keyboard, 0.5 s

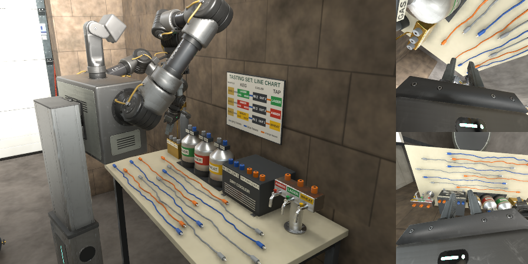R -90 237 1265, 3 100 -1, -76 3 65, 27. L -176 547 1733, -28 93 23, -39 10 -91, 29. Base. Camera 785, -1 30 95, 100 2 0

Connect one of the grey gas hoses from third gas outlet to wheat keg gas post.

R> d70 f78 s28 k2 e20 l5 L> d3 f102 s3 i1 e20 j7
